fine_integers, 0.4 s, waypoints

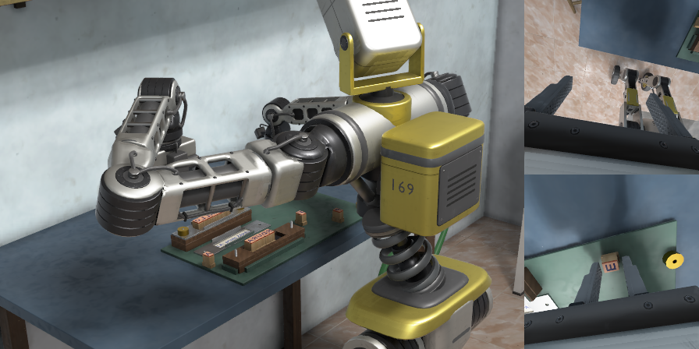R 564 -311 37, -1 -1 -100, -2 -100 1, 32. L 287 295 272, 0 0 -100, 0 -100 0, 110. Base. Camera -811 1214 895, 64 -68 -37, -74 -68 -3
56442,-31116,3717,31336,-258,-106,3168,28679,29521,27201,31415,2,2,11000,0,0,0

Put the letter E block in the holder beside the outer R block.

56470,-31028,3520,31332,-253,-95,0,28691,29522,27173,31415,3,2,11000,-28,-1,0
